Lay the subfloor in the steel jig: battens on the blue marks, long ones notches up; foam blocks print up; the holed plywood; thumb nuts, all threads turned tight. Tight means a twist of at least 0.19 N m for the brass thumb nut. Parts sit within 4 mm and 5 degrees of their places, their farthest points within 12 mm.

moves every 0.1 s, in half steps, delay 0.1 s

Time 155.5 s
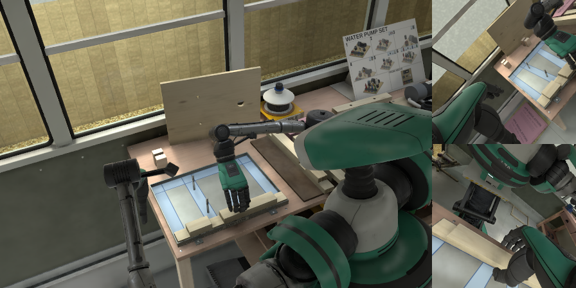C537 R510719476501600500528500404045t515518624i521577626m504579625r487579622l473581609e581681517 L442679434500600500517500401096t515512623i521394624m504394625r487393622l472396602e469670341

R592494601500572500500e661506553
R593494604500574500500e664500534
R595494604500574500500e665496515
R595496606498572501500t500499500e662492497
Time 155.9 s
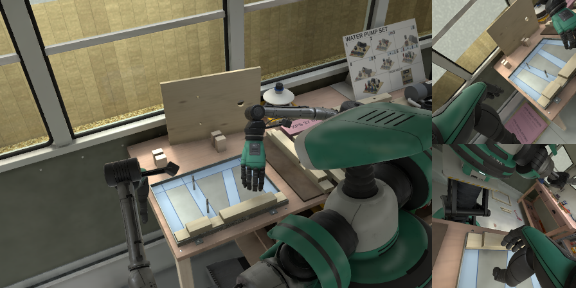C537 R530717499500600500473500404047t515516624i521578626m504578625r487579622l473581609e614682525 L442679434500600500517500401096t515512623i521394624m504394625r487393622l472396602e469670341

R595496606498572501500
R595496606498574499500
R592498602499572498500
R589498597500568500500
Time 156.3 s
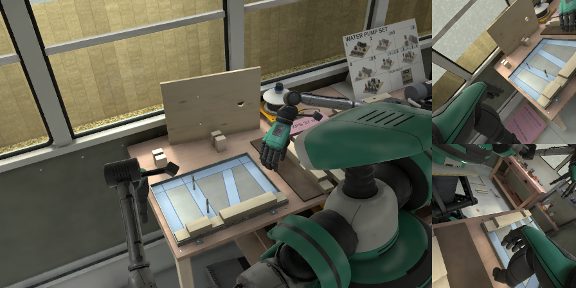C537 R547717517500600499434499425048t515516624i521578626m504578625r487579622l473581609e643680519 L442679434500600500517500401096t515512623i521394624m504394625r487393622l472396602e469671341

R576500582502556499500
R558500562502542499500
R534502538499526498500
R513500517
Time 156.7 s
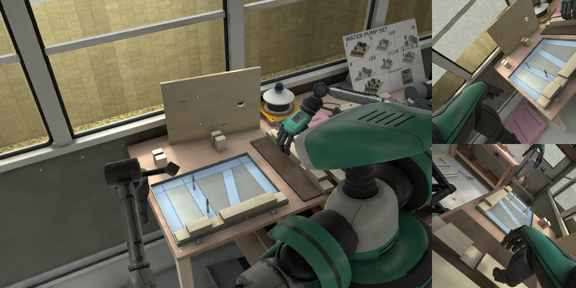C537 R561717532500600500411500454048t515515624i521578626m504578625r487579622l473581609e656677512 L442679434500600500517500401096t515512623i521394624m504394625r487393622l472396602e469671341

R504500505500504500500
R500498500
hold
R499500498
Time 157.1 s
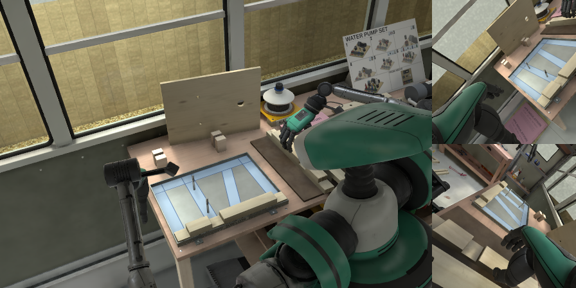C537 R562717533500600500410500457048t515515624i521578626m504578625r487579622l473581609e656677512 L442679434500600500517500401096t515512623i521394624m504394625r487393622l472396602e469671341

R500506500
R502514501
R505524503
R507532502
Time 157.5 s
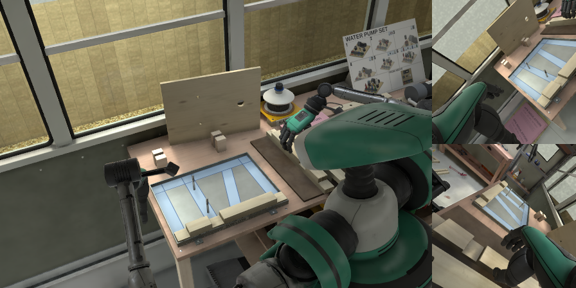C537 R562719533500600500410500456048t515515624i521578626m504578625r487579622l473581609e657678512 L442679434500600500517500401096t515512623i521394624m504394625r487393622l472396602e469671341

R506538500
R502534501
R500526500
R500518500t500502500i500497500m500497500r500497500l500498500
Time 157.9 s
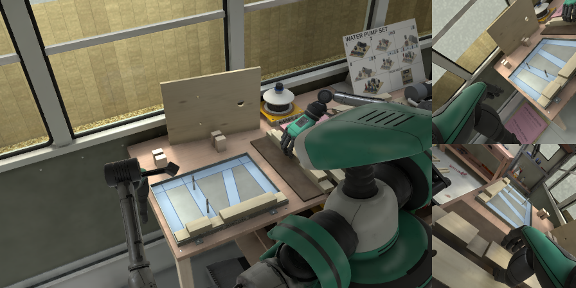C537 R563726533500600500410500456047t515516624i521578626m504578625r487579622l473581609e657679511 L442679434500600500517500401096t515512623i521394624m504394625r487393622l472396602e469671341

Rt500508500i500491500m500492500r500492500l500493500
R502504499t500511500i500488500m500488500r500488500l500489500
Rt500508500i500495500m500492500r500492500l500493500
Rt501511498i500495498m500499499l500496500
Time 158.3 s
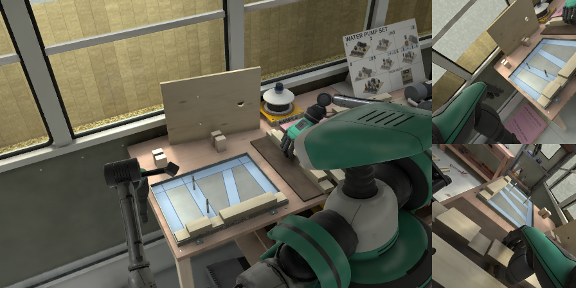C537 R563727533500600500410500456034t515521625i521570626m504570626r487570622l473571609e658679511 L442679434500600500517500401096t515512623i521394624m504394625r487393622l472396602e469671341

Rt503529491i500487496m500497498r500496499
Rt505543481i499478492m501491496r501494498
Ri499477492r501493498
Rt504543481i499474492m501486496l500496500
